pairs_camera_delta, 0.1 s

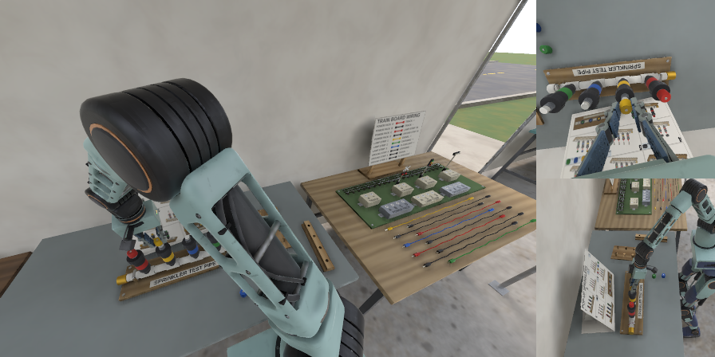R -382 211 612, -11 65 75, -87 29 -39, 24. Base. Camera 755, 0 -78 -62

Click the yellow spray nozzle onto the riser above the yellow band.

position x=+0 y=+8 z=+5 grip=-10 | base forward=+0 left=+0 turn_left=+0.0
